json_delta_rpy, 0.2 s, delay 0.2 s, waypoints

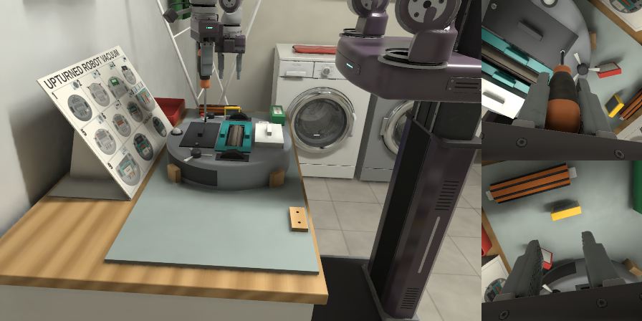R 458 -214 172, 0 0 -100, -100 1 0, 46. L 511 7 236, 1 0 -100, 39 -92 1, 30. Base. Camera 386 914 436, 2 -89 -46, -100 -4 3

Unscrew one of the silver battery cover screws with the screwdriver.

{"right": {"position": {"x": 0.7, "y": -0.1, "z": -0.2}}, "left": {"position": {"x": -2.2, "y": -0.2, "z": -0.9}, "rotation": {"roll": 0.0, "pitch": 0.2, "yaw": 55.1}, "grip": 0.22}}
